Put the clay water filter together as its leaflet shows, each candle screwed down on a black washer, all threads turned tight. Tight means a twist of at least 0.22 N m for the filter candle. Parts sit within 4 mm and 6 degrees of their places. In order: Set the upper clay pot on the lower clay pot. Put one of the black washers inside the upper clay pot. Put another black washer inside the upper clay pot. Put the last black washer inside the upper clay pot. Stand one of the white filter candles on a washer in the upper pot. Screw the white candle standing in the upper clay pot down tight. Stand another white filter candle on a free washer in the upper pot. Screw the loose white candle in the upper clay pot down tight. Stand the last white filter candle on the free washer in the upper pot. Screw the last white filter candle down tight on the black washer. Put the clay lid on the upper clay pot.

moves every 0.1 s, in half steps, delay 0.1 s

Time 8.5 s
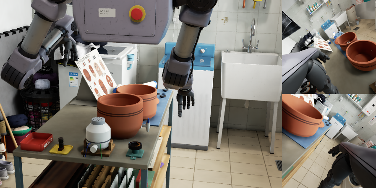C517 R551658700500600500518500598096t515488623i526605624m505606625r484606622l460602603e533587600 L422595678500600500482500402096t515512623i526395624m505394625r484394622l460398603e392587588

hold
B502497503
B507490511
B513481522
B521472533
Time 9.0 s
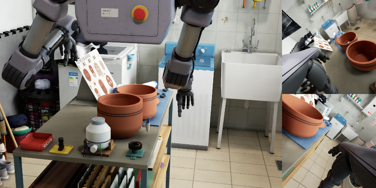C517 R550658702500600500516500599096t515488623i526605624m505606625r484606622l460602603e534587601 L422595678500600500484500401096t515512623i526395624m505394625r484394622l460398603e394587588

B527464542
B532457551
B536452556
B539450560
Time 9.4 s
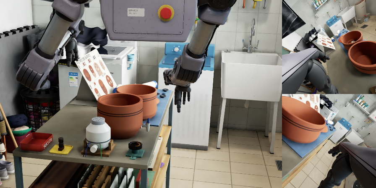C517 R548658721500600500500500600096t515488623i526605624m505606625r484606622l460602603e548587620 L425595678500600500500500400096t515512623i526395624m505394625r484394622l460398603e411587584

B540448562
B540447563
B539449560
B536453556
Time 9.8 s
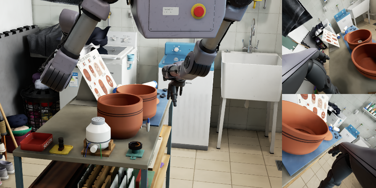C517 R541658744500600500482500598096t515488623i526605624m505606625r484606622l460602603e560587644 L429595678500600500518500402096t515512623i526395624m505394625r484394622l460398603e433587583

B532459550
B527465543
B520473532
B513481522
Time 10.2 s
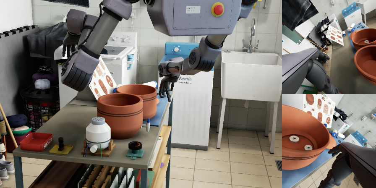C517 R534658759500600500469500595096t515488623i526605624m505606625r484606622l460602603e565587662 L431595679500600500531500405096t515512623i526395624m505394625r484394622l460398603e447587585

B506490511
hold
B500500501
B501499502
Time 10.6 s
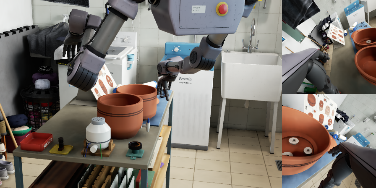C517 R532658760500600500467500594096t515488623i526605624m505606625r484606622l460602603e566587665 L431595678500600500533500406096t515512623i526395624m505394625r484394622l460398603e449587585

B502497503
B503496504
B503495505
B504495506
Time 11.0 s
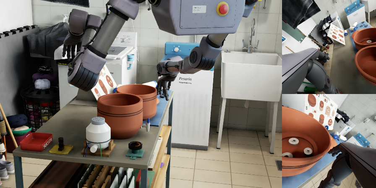C517 R532658761500600500466500594096t515488623i526605624m505606625r484606622l460602603e566587666 L431595678500600500534500406096t515512623i526395624m505394625r484394622l460398603e450587585

B504494507
B505494507
B505493508
B505492508
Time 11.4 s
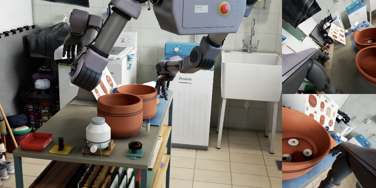C517 R530658764500600500464500593096t515488623i526605624m505606625r484606622l460602603e567587669 L432595679500600500536500407096t515512623i526395624m505394625r484394622l460398603e453587586

B505492509
B506492510
B506492510
B506491510
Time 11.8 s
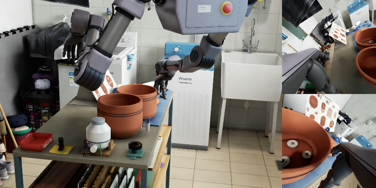C517 R528658767500600500461500592096t515488623i526605624m505606625r484606622l460602603e568587673 L432595679500600500539500408096t515512623i526395624m505394625r484394622l460398603e456587587

B506491510
B506491510
B506491510
B506491510
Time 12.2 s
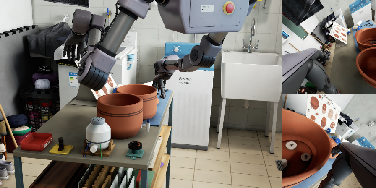C517 R526658769500600500459500591096t515488623i526605624m505606625r484606622l460602603e568587677 L433595679500600500541500409096t515512623i526395624m505394625r484394622l460398603e459587588

B506492510
B506492510
B506492509
B505492508
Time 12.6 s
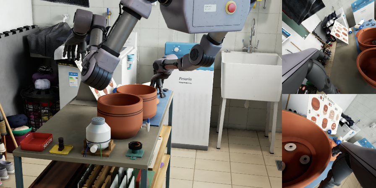C517 R524658773500600500456500590096t515488623i526605624m505606625r484606622l460602603e569587682 L433595679500600500544500410096t515512623i526395624m505394625r484394622l460398603e463587589

B505493508
B504494507
B504495506
B503495506
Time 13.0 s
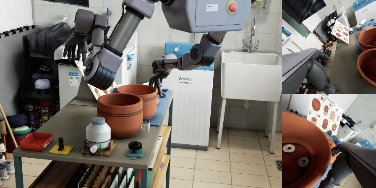C517 R522658775500600500454500589096t515488623i526605624m505606625r484606622l460602603e569587685 L434595680500600500546500411096t515512623i526395624m505394625r484394622l460398603e465587590

B503496505
B502497504
B502498503
hold
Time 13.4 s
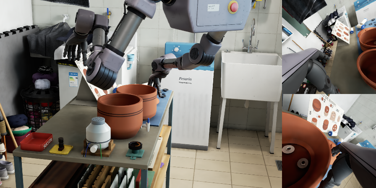C517 R521658776500600500453500588096t515488623i526605624m505606625r484606622l460602603e569587687 L434595679500600500547500412096t515512623i526395624m505394625r484394622l460398603e466587590

hold
B500499500
B500498501
B501498502
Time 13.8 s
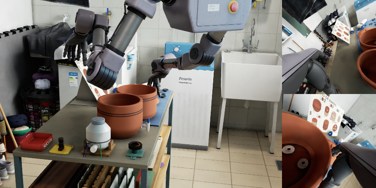C517 R521658776500600500453500588096t515488623i526605624m505606625r484606622l460602603e569587687 L434595680500600500547500412096t515512623i526395624m505394625r484394622l460398603e466587590

B502498502
B502498503
B502497504
B502496504
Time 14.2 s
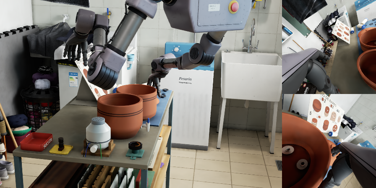C517 R520658777500600500452500588096t515488623i526605624m505606625r484606622l460602603e569587688 L434595680500600500548500412096t515512623i526395624m505394625r484394622l460398603e467587591

B503496504
B503496505
B503496505
B503496505
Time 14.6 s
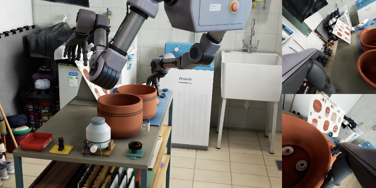C517 R519658778500600500451500587096t515488623i526605624m505606625r484606622l460602603e569587690 L434595680500600500549500413096t515512623i526395624m505394625r484394622l460398603e468587591

B503496505
B503496505
B502496504
B502496504
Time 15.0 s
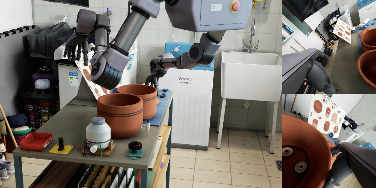C517 R518658779500600500450500586096t515488623i526605624m505606625r484606622l460602603e569587692 L434595680500600500550500414096t515512623i526395624m505394625r484394622l460398603e470587592

B502497504
B502498503
B502498502
hold
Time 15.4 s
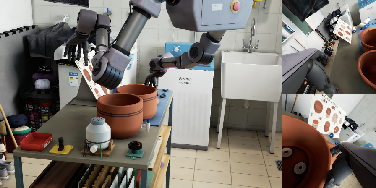C517 R517658780500600500449500586096t515488623i526605624m505606625r484606622l460602603e569587693 L435595680500600500551500414096t515512623i526395624m505394625r484394622l460398603e471587592

B500499501
hold
hold
hold
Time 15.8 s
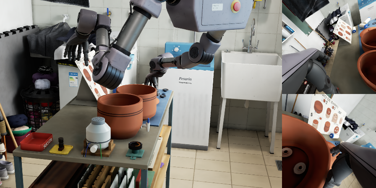C517 R517658780500600500449500586096t515488623i526605624m505606625r484606622l460602603e569587694 L435595680500600500551500414096t515512623i526395624m505394625r484394622l460398603e471587592

R500482503502486501500t500501500i500499500m500499500r500499500 L508514516502514501500t500499500i500501500m500501500r500501500
R502464507506470502500t500504501i500496501m500496500r500496500l501497502 L517528534504528501500t500496501i500504501m500504500r500504500l501503502
R504454511509462502500t500507501i499493501m500493500r501493500l501495503 L526538548508538503500t500493501i499507501m500507500r501507500l501505503
R501458508507460501500t500509501i499491501m500490500r501491500l502493504 L528542555509544505500t500491501i499509501m500510500r501509500l502507504
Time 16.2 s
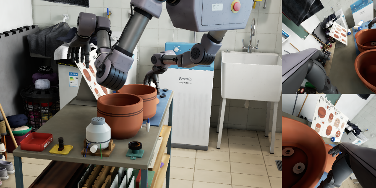C517 R517652782499600504434496575095t515492624i525601625m505602625r484602622l461599605e572588693 L438600686499600503536503407094t515508624i525399625m505398625r484398622l461401605e476590597

R502460507507458501500t500510500i499491500m500490500r501490500l502492504 L531544560509548505500t500490500i499509500m500510500r501510500l502508504
R503462505507458501500t500510500i499491500m500489500r501490500l502491503 L533544562509550505500t500490500i499509500m500511500r501511500l502509503
R503466502507456501500t500510500i499490500m500489500r501490500l502491502 L536544564509550505500t500490500i499510500m500511500r501511500l502509502
R503468502507456501500t500511500i499490500m500489500r501489500l502491501 L538542565508548506500t500489500i499510500m500511500r501510500l502509501
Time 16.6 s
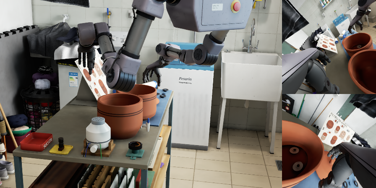C517 R518644783497600509414493551068t515505624i524588626m505588625r485589622l464585610e575589696 L445610700498600510499510400068t515495624i524412626m505412625r486412622l464415610e484595609

R501470498508456503500t500511500i499490500m500490500r501489500l501493499 L538540565508546506500t500489500i499510500m500510500r501510500l501507499
R502472494508456503500t500511500i499490500m500490500r501489500l501496498 L539540566508548506500t500489500i499510500m500510500r501510500l501504498
R503478490506456502500t500510500i499490500m500489500r501490500l500497498 L539540564508546506500t500490500i499510500m500511500r501511500l500503498
R502482484506456502500t500509500i499495500m500495500r500495500l501496499 L537536562508542509500t500491500i499505500m500505500r500505500l501504499
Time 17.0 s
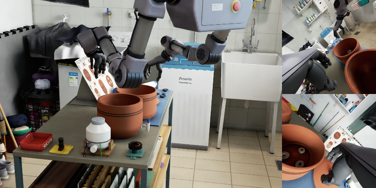C517 R518638782492599513403489520041t515518624i523575626m505574625r487574622l466577609e579588701 L453618714498599516465514407041t515481624i523425626m505426625r487425622l466423609e490596623

R503486480508456503500t500503500i500495500m500495500r500495500l501496500 L541536565508542509500t500497500i500505500m500505500r500505500l501504500
R503488477508456503500t500503500l501495500 L542536566507542508500t500497500l501505500
R503490477508458503500i500496499 L541534565507542508500t500496499i500505499
R501492476508458503500t500509498i499494498m500497499 L539534564508542509500t500499500i500501500l500501500
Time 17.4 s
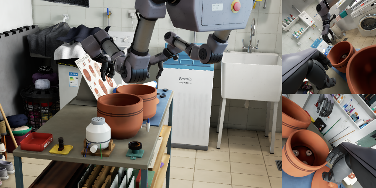C517 R518635777485598515402487487031t515523624i522569626m505570625r487570622l467571609e582588703 L462626728498598522438516424030t515476624i522431626m505430625r487430622l467429609e494593639

R501494476508460503500t500501500i500499500m500499500l500499500 L542532563508540509500l500501500
R502496478506462505500i500502500 L540528559508536509500t500501500i500499500
R502498478508464503500i500503501 L534526554507532508500
R501500483508470503500m500501500 L528522545505526507500
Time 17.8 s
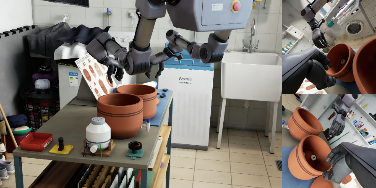C517 R518634773478596516409486461029t515525624i522569625m505569625r487570622l467571609e583588705 L470632740499596527420515442030t515476624i522431625m505431625r487430622l467429609e496589650

R499500489503482502500 L516510525503516505500
hold
hold
hold
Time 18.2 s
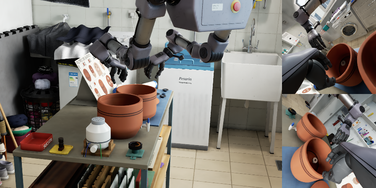C517 R518634771475596516414486451030t515525624i522570626m505570625r487570622l467571609e583587706 L473634745499596529414514451030t515476624i522431625m505431625r487430622l467429609e496585657

R503534502t500502500i500498500m500498500r500498500l500498500 L502534501t500499500i500502500m500502500r500502500l500502500
R503566505501500498500t500503500m500499500 L502566504i500501500m500501500
R505572504t500508499i500495499m500498500 L503574502t500492499i500504499m500502499
R500560503t500501500i500499500m500499500 L500562503t500498500i500501500m500501500
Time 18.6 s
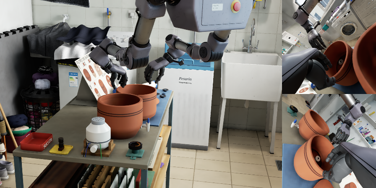C517 R518645771476596516414486451024t515528624i522567625m505568625r487568622l467569609e582586707 L473645745499596529414514451026t515474624i522433625m505432625r487432622l467431609e495584658

R502558501t500498500 L500556500t500496500i500503500m500502500
R501552498 L500550500t500502501i500499501m500500501
R500530500 L500530500i500499500
Lm500499500
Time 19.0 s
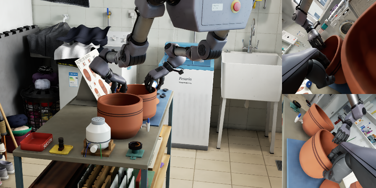C517 R519655772476596516414486451026t515527624i522567626m505567625r487568622l467569609e581584710 L473655746499596529414514451024t515472624i522433626m505433626r487432622l467431609e492582660

hold
Rt500501500i500498500m500498500r500498500l500498500 Lt500498500i500502500m500503500r500502500
Rt500504500i499494500m500495500r500495500l501495500 Lt500494500i500504500m500505500r500505500
Rm500495500r500495500l501495500 L500502500i500504500m500505500r500505500
Rt500504500i499494500m500495500r500495500l500501500 Lt500495500i500505500m500506500r500505500
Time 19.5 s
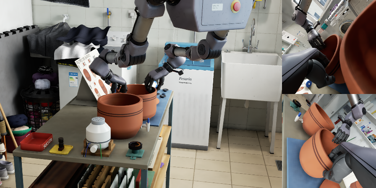C517 R519655772476596516414486451022t515528624i522565626m505565625r488565622l468567609e581584710 L473655746499596529414514451021t515471625i522435625m505435626r488434622l467431609e492582660

R503502500t500504500i499494500m500495500r500495500l500501500 Lt500495500i500504500m500505500r500505500
Ri499494500m500495500r500495500 Lt500495500i500505500m500506500r500505500
Rt500504500i499493499m500495500r500499499 Lt500495500i500505500m500506500r500500499
Rt500504500i499494499m500495500r500500499 Lt500495500i500505500m500501499
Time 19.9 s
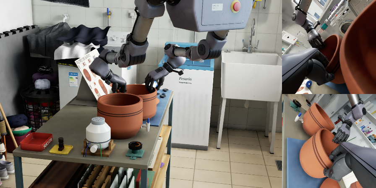C517 R519655771476596516414486451010t515533624i521557626m505559625r488561623l468567610e581584710 L473655746499596529414514451008t515464625i522440625m505441626r488439622l467431609e492582660

Rt500504500i500498499m500495500 Lt500500499i500505500
R502500501t500502500m500499499
Rt501512496i499491497m500496498r500498499l500498500 Lt501484495i499507497m500507498r500501500
Rt503525489i499483493m500492496r500496499 Lt503470488i499513494m500510497r500502499l500501500
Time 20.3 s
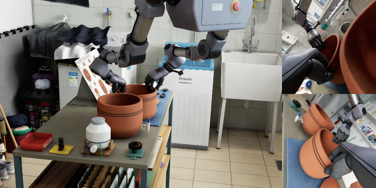C517 R518655771476596516414486451005t515535625i521556626m505555626r488562622l468567610e581584710 L473655746499596529414514451006t515463624i521444626m505441626r488438621l467431609e492582660

Rt505534482i498478490m500489495r500495498l500497499 Lt505462480i499519490m500513494r500504499l500503500
Rm500490494l500497499 Lt506464481
Ri498478489m500489494r500495498
Rl500498500 Lr500504499
Rl500498500 Lr500505499
R502496501 L500498500
R502484501 L500484500
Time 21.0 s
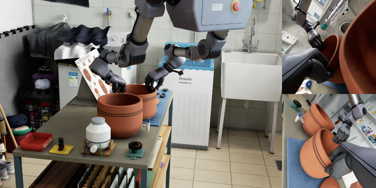C517 R519655771476596516414487450001t515538623i521554626m505555625r488561621l468566609e581584710 L473655745499596529414514451001t514459624i521445625m505442626r488439622l467431609e492582660

R500464503 L499464502
R498436506 L496438505t507465481m500514494r500506498l500503499
R495408509 L494408508
R497400508 L495400506
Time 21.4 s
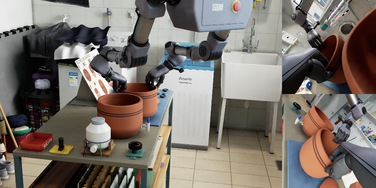C517 R519647771476596515414487450001t515538624i521554626m505555625r488561621l468566609e582586707 L473647745499596529414514451001t514459624i521444625m505442626r488439622l468433609e495584658

R499402504 L496402505
R498404503 L496404505
R496402505 L496402505t507465481m500514493l499501500
R497400508 L496400505
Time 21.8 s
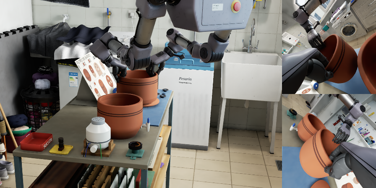C517 R519629771476596516414487451001t515538624i521554626m505555625r488561621l468566609e583587706 L473629745499596529414513451001t514459624i521445625m505442627r488439622l468433609e497585657

R498402506 L498402506l499501500
R498410506 L496410505l499501500
R496424505 L496424505r500506497l499501500
R498450503 L496450505l499501500
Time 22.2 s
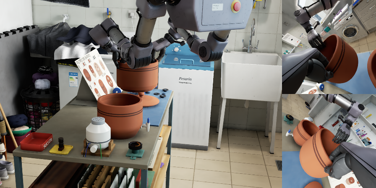C517 R519613771476596516414487451001t515538624i521554626m505555625r488561621l468566609e582586708 L473613745499596529414514451001t515459624i521444625m505442627r488439622l468433609e497584659

R498474503 Ll499501500
Ll499501500
Ri498477489l499498500 L498490503r500505498l499501500
Rl499498500 Lt508465481l498501500 B499501500
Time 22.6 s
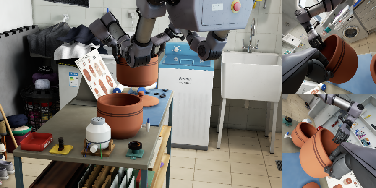C517 R519608771476596516414487451001t515538624i521554626m505555625r488561621l468566609e581585709 L473608745499596529414514451001t515459624i521445625m505442627r488439621l468433609e497583660

Rl499498500 Ll498501500 B495505500
Rl499498500 Ll498501500 B488514501
Rl499498500 Lt507465481l498501500 B479524501
Ri498478489r500496499l499498500 Ll498501500 B471534502
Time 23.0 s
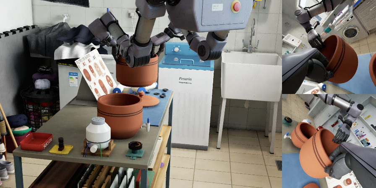C517 R517607767476596516414487450001t515538624i521554626m505554625r488560621l468565609e579585702 L472608741499596529414514451001t515459624i521444625m505442627r488439621l468433609e495583653

Rl499498500 Ll498501500 B465540502
Rl499498500 Ll498501500 B461545502
Rr500495498l499498500 Ll498501500 B459547502
Rl499497500 Ll498501500 B459546502
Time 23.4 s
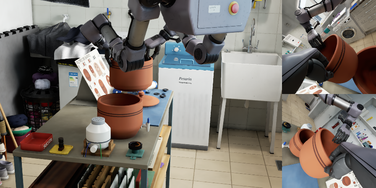C517 R509608744476596516414487450001t515538624i521554626m505554625r488560621l468565609e570585678 L464608717499596529414514451001t515459624i521445625m505442627r488439621l468433609e487583629

Rl499497499 Lr500506498l498501500 B461544502
Rl499497499 Ll498501500 B466539501
Rl498498500 Ll498501500 B472532501
Rl498499500 Ll498501500 B479524501
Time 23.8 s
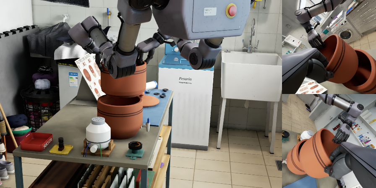C517 R501608720476596515415486449001t515538624i521554626m505554625r488560621l468564609e563585656 L456608693498596529414513450001t515460624i521445625m505442626r488439621l468433609e480583607

Rl498499500 Ll498501500 B487515501
Rl498498500 Lm500514492l498501500
Rl498499500 Ll498501500
Rl498498500 Ll498501500
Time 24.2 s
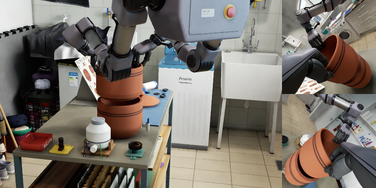C517 R498608713476596515415487449001t515538624i521554626m505554625r488560621l468565609e562585651 L453608686498596529414514450001t515460624i521445625m505442626r488439621l468433609e478583602

Rl498498500 Lm500514493l498501500
Rl498498500 Ll497501500
Rl498498500 Ll497501500
Rl498498500 Ll497501500
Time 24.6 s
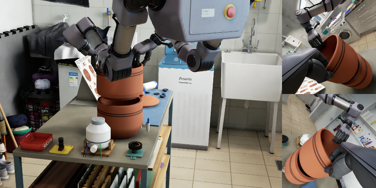C517 R499608713476596515415487449001t515538624i521554626m505554625r488560621l468565609e562585652 L454608687498596529414514450001t515460624i521445625m505442626r488439621l468433609e478583602

Rl498498500 Lt508465481l497501501
Rl497498500 Ll497501501
R500492503l497498500 Ll497501500
R500496503500500500500l497498499 L500496503500500500500l497502500
R502510507t506533483l497498499 L502510504l497502500
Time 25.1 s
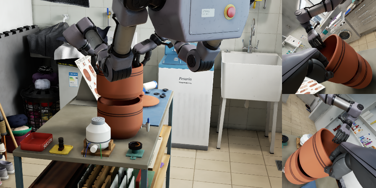C517 R499608713476596515415487449001t515538624i521554626m505554625r488560621l468565609e562585652 L454608687498596529414513450001t515460624i521445625m505442626r488439621l468433609e479583602

R504524508l497499500 L503524505500498500500r500506497l497501500
R503526505l497500500 L503526505l497501500
R503520502l497499500 L502520501l497501500
R500514500l497499500 L498514499l497501500
